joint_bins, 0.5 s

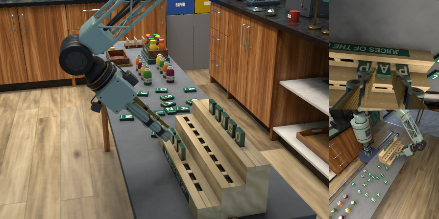R joints 10 70 60 -11 91 -6, 802 -207 119, -67 -7 -74, 2 -100 8, 40. Torso joints 226. Camera 1034 858 642, -20 -90 -39, -97 23 -2

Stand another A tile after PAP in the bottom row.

144 83 205 102 31 138 58 128
